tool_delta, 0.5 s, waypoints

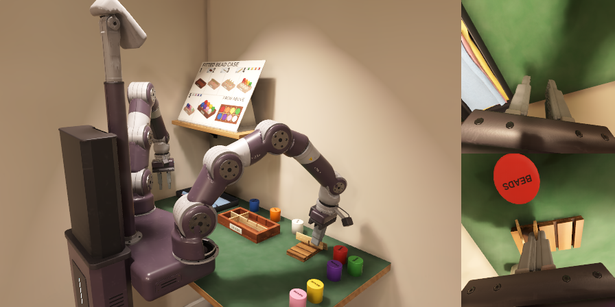R 290 567 1050, -15 98 14, -72 -1 -70, 3. L -297 511 1451, 4 100 0, -99 4 -16, 27. Base. Camera 613, 0 24 97, 100 0 0

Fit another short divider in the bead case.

R484506469500499500497 L500500500
